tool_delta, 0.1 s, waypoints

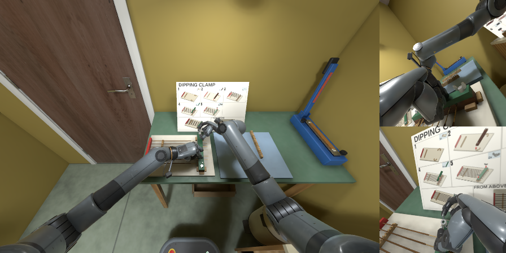R 54 585 494, -75 64 -14, -1 20 98, 17, tips 17 22 108, 26 68 109, 6 44 67, -13 41 60. L 52 596 354, 58 79 20, -75 61 -26, 0, tips 23 -44 81, 24 -49 124, 6 -44 75, -13 -40 67. Base. Head 0 46. Camera 648, 0 73 69, 100 0 0

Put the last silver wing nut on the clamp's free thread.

R491504508501503502485t500501499i500496499m500500500r500500500 L499506505t500500500i500498500m500500500r500500500 B499500500 E501500
